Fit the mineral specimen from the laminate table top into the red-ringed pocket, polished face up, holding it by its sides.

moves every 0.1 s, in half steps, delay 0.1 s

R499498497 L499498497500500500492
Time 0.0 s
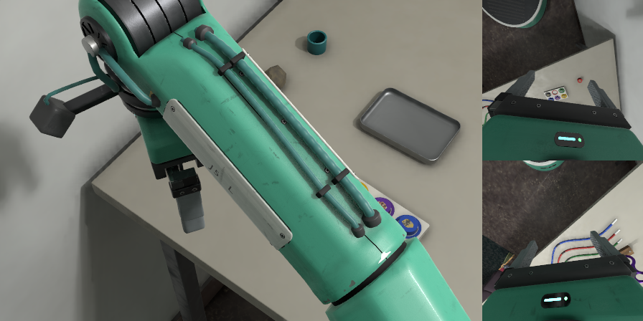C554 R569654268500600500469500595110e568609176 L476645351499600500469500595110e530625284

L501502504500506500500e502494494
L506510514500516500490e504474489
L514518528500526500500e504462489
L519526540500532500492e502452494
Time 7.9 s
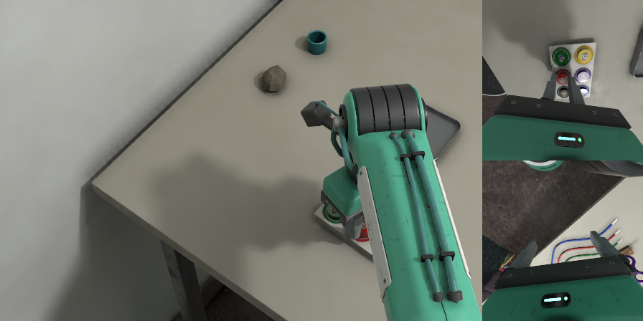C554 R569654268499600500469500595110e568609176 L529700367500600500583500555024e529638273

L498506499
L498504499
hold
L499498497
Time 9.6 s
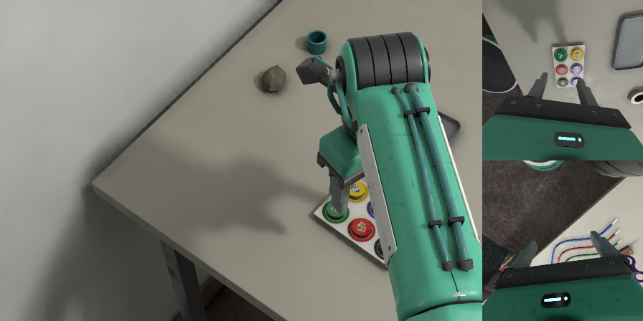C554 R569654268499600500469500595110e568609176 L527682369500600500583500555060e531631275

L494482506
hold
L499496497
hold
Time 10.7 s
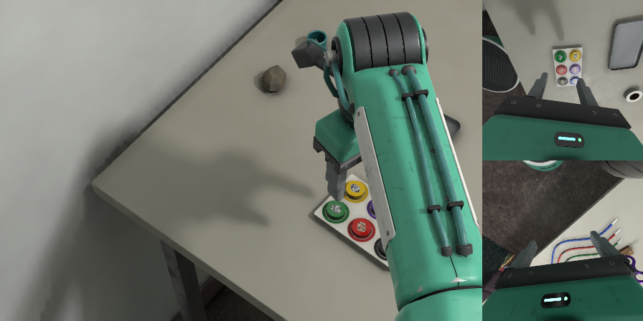C554 R569654268499600500469500595110e568609176 L526679371500600500583500555060e531629277

done
